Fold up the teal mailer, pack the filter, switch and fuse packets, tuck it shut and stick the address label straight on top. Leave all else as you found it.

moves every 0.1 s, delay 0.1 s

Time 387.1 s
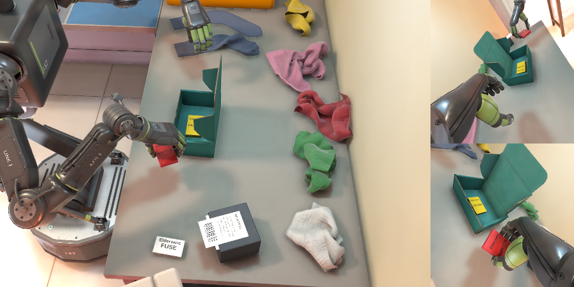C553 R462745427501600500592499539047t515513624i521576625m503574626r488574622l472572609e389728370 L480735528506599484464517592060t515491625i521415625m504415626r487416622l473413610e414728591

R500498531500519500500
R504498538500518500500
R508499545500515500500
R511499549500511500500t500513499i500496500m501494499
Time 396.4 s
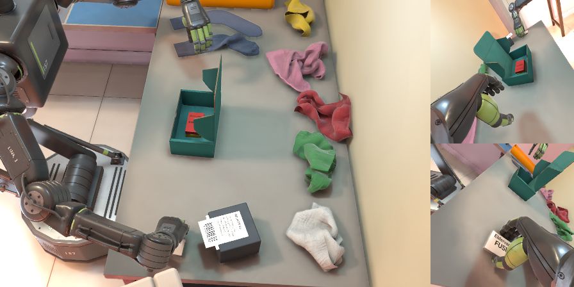C553 R465770365500600500518500598052t515514624i521581626m504579625r488580622l473580609e397720370 L480735528506599484464517592060t515491625i521415625m504415626r487416622l473413610e414728591

Rt500504500i500495500m500495500r500495500l500496500
Rt500504500i500495500m500495500r500495500l500496500
Rt499499500i500495500m500501500r500495500l500496500
Ri500494500m500501500r500495500l500496500
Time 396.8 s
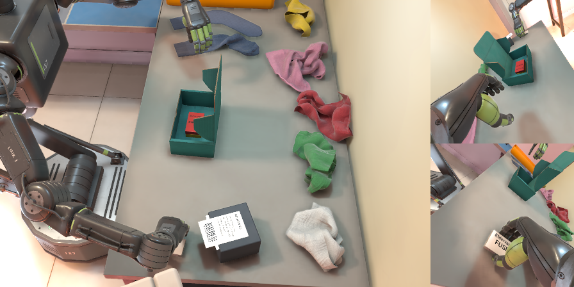C553 R465770365500600500518500598045t516516624i521577626m504576625r488574622l473575609e397720370 L480735528506599484464517592060t515491625i521415625m504415626r487416622l473413610e414728591

Ri500494500r500499500l500496500
Ri500494500r500501500l500495500
Rt500503500i500498500r500499500l500499500
Rt501508500i500497499m500498500
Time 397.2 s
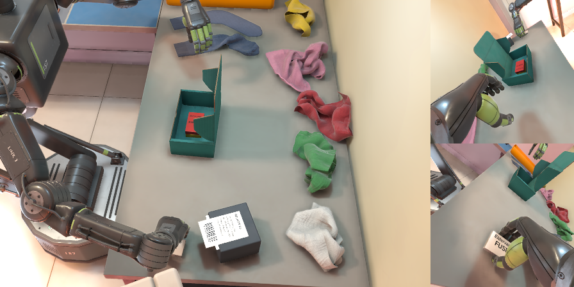C553 R465770365500600500518500598047t515514624i521574626m504577625r488574622l473570609e397720370 L480735528506599484464517592060t515491625i521415625m504415626r487416622l473413610e414728591

Rt501512499i499495499r500498499
Rt501513498i499493498m500497499r500497499
hold
R499499501t500512498i500490498m500497499r500498500l500498500
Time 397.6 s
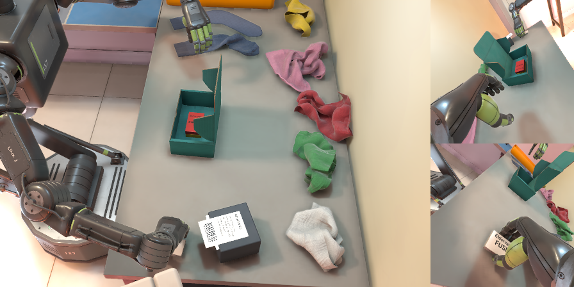C553 R465770365500600500518500598043t515516624i521574625m504575625r487573622l473571609e397720370 L480735528506599484464517592060t515491625i521415625m504415626r487416622l473413610e414728591

Rm500497500
hold
hold
R499477500 L501500499496498503500t500505500i500495500m500495500r500494500l499495499
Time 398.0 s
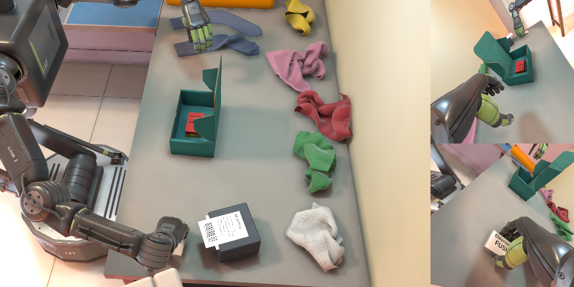C553 R465770365500600500518500598043t515516624i521574625m504574625r487573622l473570609e397720370 L480735528506599484464517592060t515491625i521415625m504415626r487416622l473413610e414728591

R499456501 L503502497493495507500
R499446506500502500500 L503502497491494508500l500497499
R498452512500506500500e491488490 L503502497491493508500
R498467523500512500500 L504502497491493508500
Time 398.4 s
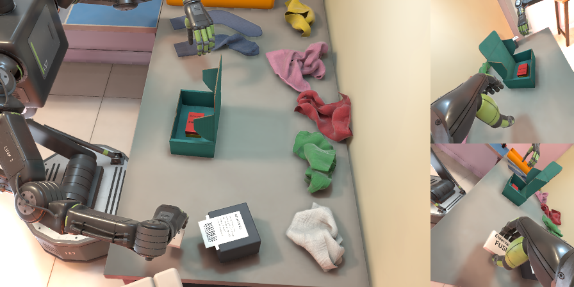C553 R465753367500600500520500598043t515516624i521574625m504574625r487573622l473570609e396716368 L481736526499597474456522587070t515495625i521411625m504411626r487410622l472409609e414730589

R497483533500516500500 L504502496491494508500
R496494538500518500500 L504502496491494508500
R496497538501519500500 L504502496491493508500
R496498538501519500500 L504501497491493508500
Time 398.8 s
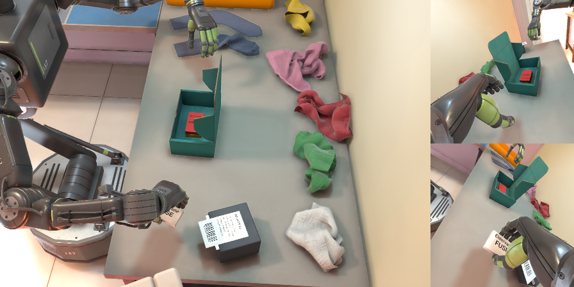C553 R464747380500600499543501590043t515516624i521574625m504574625r487573622l473569609e387717364 L483737524490592461445527579070t515496625i521411625m504411626r487410622l473409608e414732587

R496498538501519499500 L504502497491494508500
R496497538500519499500 L504502497491494508500
R497497538500519500500t500513498i500492499r500497499 L504501496491493508500
R497498538501519500500 L504501497492493508500
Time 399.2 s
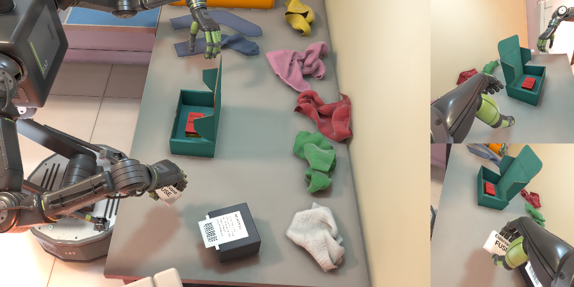C553 R463746396501600499566500575043t515516624i521574625m504574625r487573622l473569609e380719362 L485738522483584448434529569070t515496625i521411625m504411626r487410622l473409608e413735585

R497498538501519500500 L504502497492493508500
R497498537500519500500 L504501496491494508500
R497498537500519500500 L504501496491494508500
R497498537500519500500 L505501497491493508500
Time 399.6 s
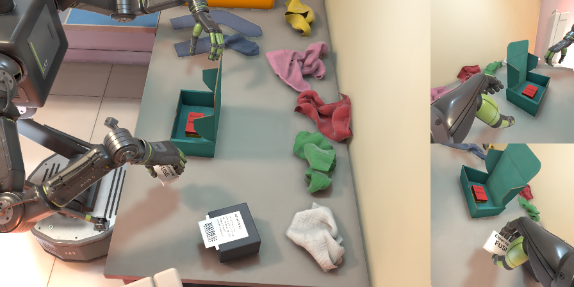C553 R462746412500600499584500554043t515516624i521574626m504574625r487572622l473569609e380721363 L487738520479574436424529559070t515496625i521411625m504411626r487410622l473409608e412738583

R497497537501519500500 L505501497491493508500
R498497537501519499500 L505501497491493508500
R498498538500519499500 L504501497491494508500
R500498542500519500500 L504501497491494508500
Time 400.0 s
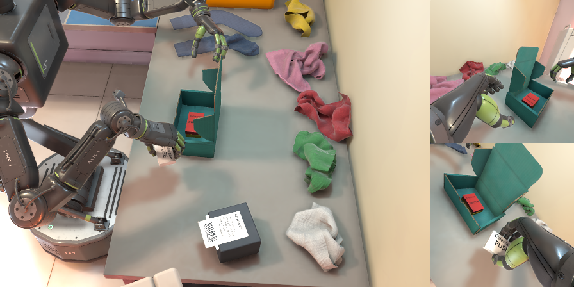C553 R462745428501600500596499529043t515516624i521574626m504574625r487572622l473569609e388727369 L489739518477562425415525547070t515496625i521411625m504411626r487410622l473409608e411741581

R503498546500518500500 L505501496492493508500
R507498549500514500500 L506501497492493508500
R511499550500510500500 L505501497491494508500
R515500549500508500500 L505501497491494508500
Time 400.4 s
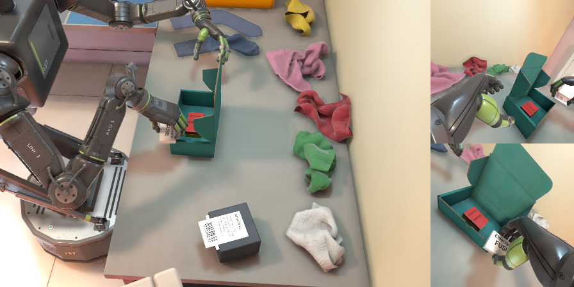C553 R464745448500600500600500506043t515516624i521574626m504574625r487572622l473569609e405734386 L492739516478549416409520535070t515496625i521411625m504411626r487410622l473409608e410743579

R518501547500507500500 L504500496491493508500
R526506540500505500500 L505500496491493508500
R533513530500503499500 L505501496491493508500
R531523517 L505501496492493508500
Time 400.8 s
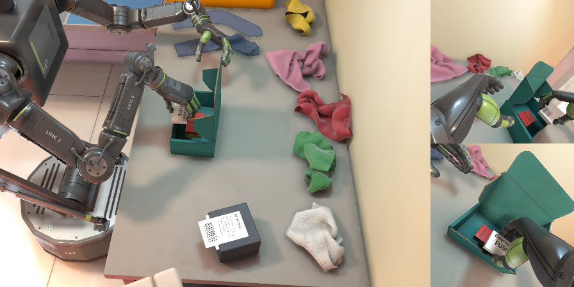C553 R474747467500600499600500497043t515516624i521574626m504574625r487572622l473569609e418735406 L495739514481535408404512524070t515496625i521411625m504411626r487410622l473409608e408746576

R522530507e499504507 L505501496492494508500
R510530501 L505500496491494508500
R503524498 L505500496492494507500
R499513499 L503500498495496504500
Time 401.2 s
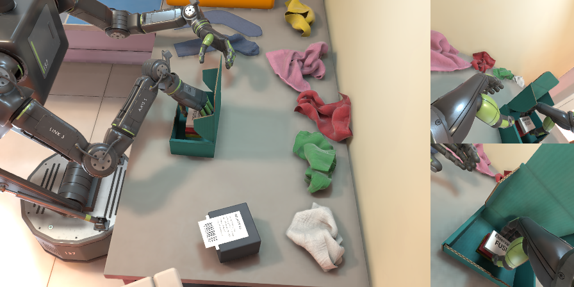C553 R482759470500600499600500496043t515516624i521574626m504574625r487572622l473569609e418736411 L497739513487520403401502514070t515496625i521411625m504411626r487410622l473409608e407749573

R499503499
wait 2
R499499499
hold
R499499499
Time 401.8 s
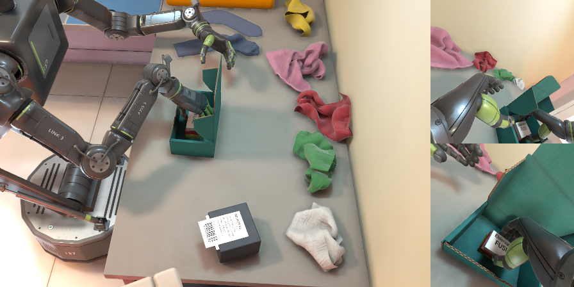C553 R482761470501600500600499496043t515516624i521574626m504574625r487572622l473569609e417738410 L498740513489517402401501512070t515496625i521411625m504411626r487410622l473409608e406750572

R499499498 L499498498
Rt499513498r501498500
hold
hold
Rt499510499i500493499m500498499r500498500
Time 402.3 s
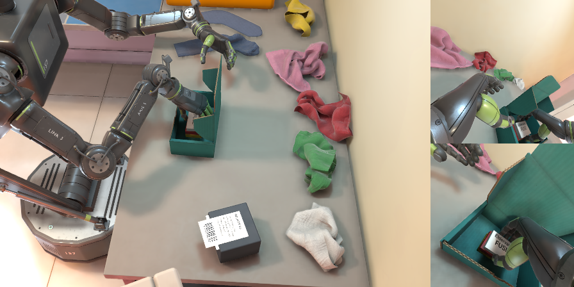C553 R482762470501600500600499496043t515516624i521574626m504574625r488573622l473569609e417738410 L498739512489517402401501512070t515496625i521411625m504411626r487410622l473409608e406750572

Rt500503500i500498500m500499500r500499500
Rt500499500i500501500m500501500r500501500l500501500
Rt501497500i500504500m500503500r500503500l500504500
Rt500496500i500505500m500505500r500505500l500506500
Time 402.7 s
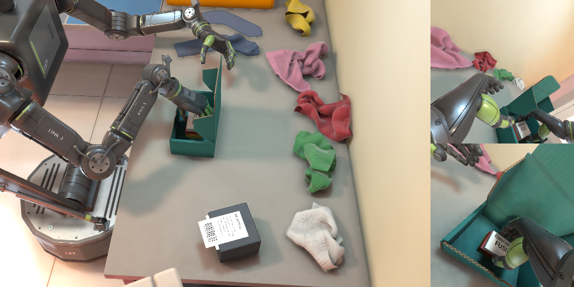C553 R482762470501600500600499496045t514515624i521574626m504574625r488574622l473570609e417738410 L498739512488517402401501512070t515496625i521411625m504411626r487410622l473409608e406750572

Rt500491500i500511500m500510500r500512500l500515500
Rt500495500i500508500
Rr500506499
Rl500503500
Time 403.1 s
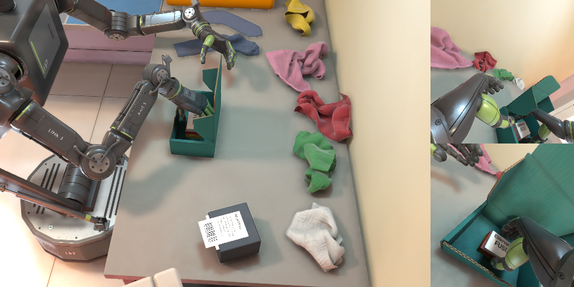C553 R482761470501600500600499496061t514508624i522584626m504584625r488584622l472584610e417738410 L498739512488517402401501512070t515496625i521411625m504411626r487410622l473409608e406750572

Rl500503500
Rl500502500
hold
R498497499
R497484499
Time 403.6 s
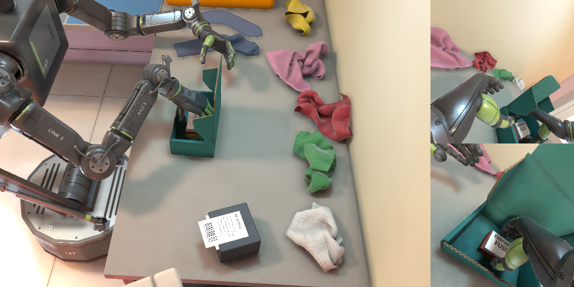C553 R482761470501600500600499496062t515508624i522585626m504585625r488586621l472588609e417738410 L498739512488517402401501512070t515496625i521411625m504411626r487410622l473409608e406750572

R495469500
R489463501500498499500
R483465502500497497500
R477469501500496496500
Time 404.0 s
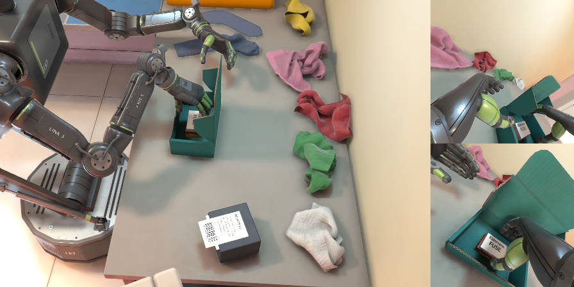C553 R479750470502600500600498498062t515508624i522585626m504585625r488586621l472588609e419735410 L498739512488517402401501512070t515496625i521411625m504411626r487410622l473409608e406750572

R475471502501495495500
R487471501505495492500e500495490
R502470500510496489500
R510469500512496488500
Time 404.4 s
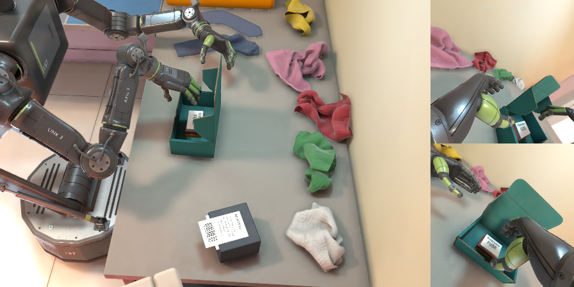C553 R473737471512599505599487504063t515508624i522585626m504585625r488586621l472588609e420733408 L498739512488517402401501512070t515496625i521411625m504411626r487410622l473409608e406750572

R511469501512496488500
R511469500513496488500
R510470500513496487500
R510470500513496487500
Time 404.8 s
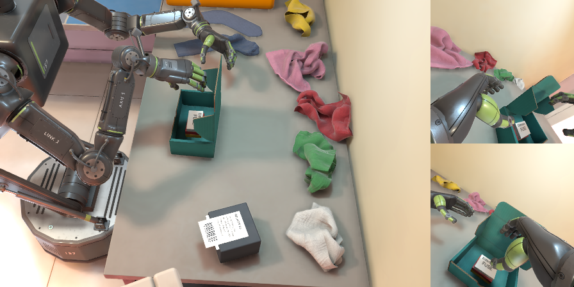C553 R479724472529593524595469506063t515508624i522585626m504585625r488586621l472588609e418733403 L498739512488517402401501512070t515496625i521411625m504411626r487410622l473409608e406750572

R510470500512496487500 L498501497
R512469501512496487500 L498510484
R516467502511496486500 L497520468
R523466504509497486500 L496521458
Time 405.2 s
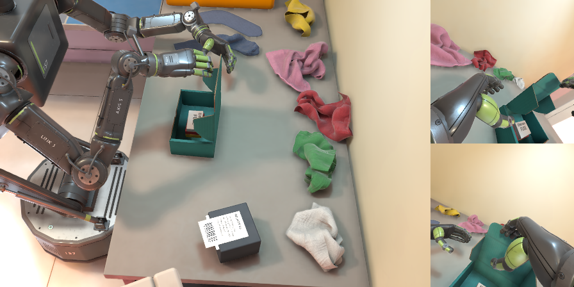C553 R486708474545578543585448504063t515508624i522585626m504585625r488586621l472588609e416735401 L498744506488517402401501512070t515496625i521411625m504411626r487410622l473409608e406752568

R528465506506498486500 L495517455
R533468508503499486500e513489510 L493513456
R536475507501500487500 L492511460
R539492503501500489500 L492513474
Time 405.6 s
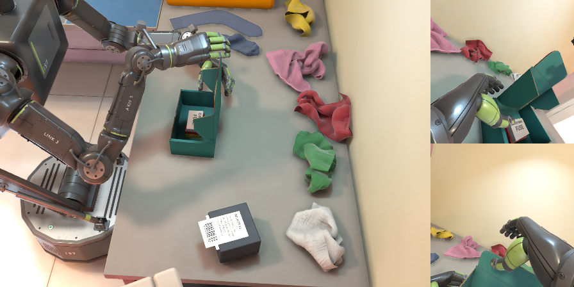C553 R498696477557566548575434502063t515508624i522585626m504585625r488586621l472588609e419732404 L496750489488517402401501512070t515496625i521411625m504411626r487410622l473409608e405755561

R539506499501500492500 L492514489
R525509498500500495500 L495510499
hold
L498500501
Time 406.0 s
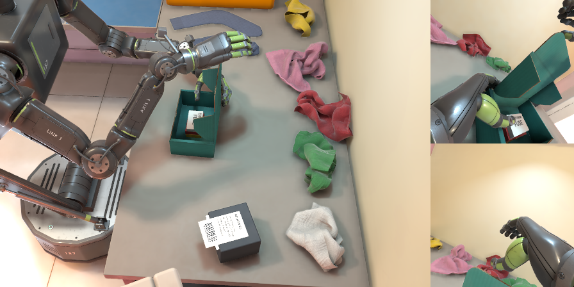C553 R512697477563560549568426503063t515508624i522585626m504585625r488586621l472588609e421731407 L494755485489517402401501512070t517496625i521411625m504411626r487410622l473409608e403758557

hold
R498502500 L499500500
R491509501 Lt497501499
R481515501500500501500
